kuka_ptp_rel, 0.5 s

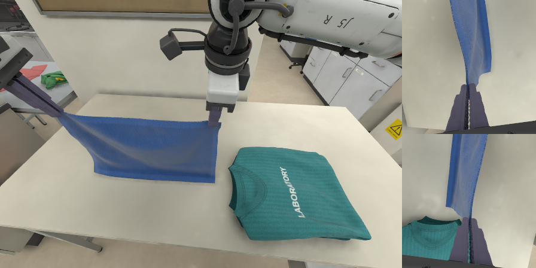R joints 105 21 -83 102 -88 95 -4, 456 -32 1110, 26 4 -96, 96 -8 26, 4. L joints 114 70 -95 97 -84 92 -68, 491 397 1110, 25 -5 -97, -96 8 -25, 4. Torso joints 402. Base. Head 0 46. Camera 151 0 1372, 70 0 -72, 0 -100 0

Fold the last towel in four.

R: PTP_REL {A1 -3.78, A2 -2.01, A3 -3.26, A4 -8.99, A5 -4.64, A6 -3.60, A7 -7.45}
R: GRIP(6.2)
L: PTP_REL {A1 -5.71, A2 -6.67, A3 -1.27, A4 -9.05, A5 -2.35, A6 -6.14, A7 -2.85}
L: GRIP(6.1)
